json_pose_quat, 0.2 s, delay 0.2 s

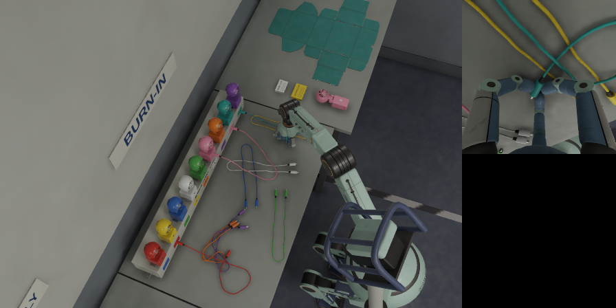R 472 -352 -1, -1 0 -100, -97 -26 1, 13, tips 0 -17 132, 10 7 130, -12 8 131. Base. Camera 211 709 1868, 22 -42 -88, -92 -40 -4
{"arm": {"position": [0.472, -0.352, -0.001], "rotation": [0.002, 0.794, -0.608, -0.002], "gripper": 0.013, "thumb": [0.000, -0.017, 0.132], "index": [0.010, 0.007, 0.130], "middle": [-0.012, 0.008, 0.131]}, "base": [0.000, 0.000, 0.000]}

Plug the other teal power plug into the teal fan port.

{"arm": {"position": [0.472, -0.352, 0.008], "gripper": 0.000, "thumb": [0.000, -0.012, 0.130], "index": [0.009, 0.005, 0.130], "middle": [-0.009, 0.004, 0.129]}}
